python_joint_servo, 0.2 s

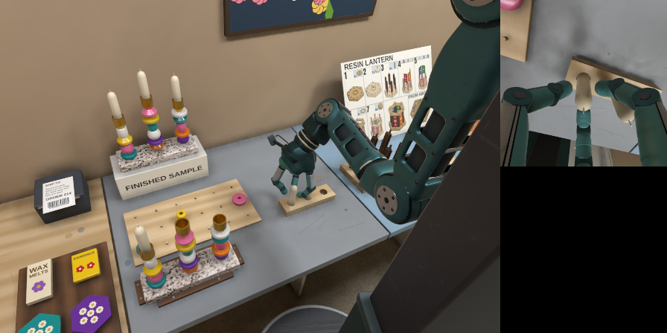R joints -15 -7 103 40 -93 97, 317 133 83, 0 -1 -100, 19 -98 1, 32, tips 0 -24 152, 21 12 152, -21 12 152. Torso joints 827. Base. Camera -283 315 730, 73 -7 -68, -7 -100 3
arm.servo_j([-0.255, -0.119, 1.806, 0.690, -1.621, 1.698])
arm.gripper.move(0.032)
arm.move_thumb(0.000, -0.024, 0.152)
arm.move_index(0.021, 0.012, 0.152)
arm.move_middle(-0.021, 0.012, 0.152)
torso.move(0.827)
base.move(0.000, 0.000, 0.000)

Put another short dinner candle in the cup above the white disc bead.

arm.servo_j([-0.253, -0.119, 1.792, 0.691, -1.610, 1.685])
arm.move_middle(-0.022, 0.012, 0.152)
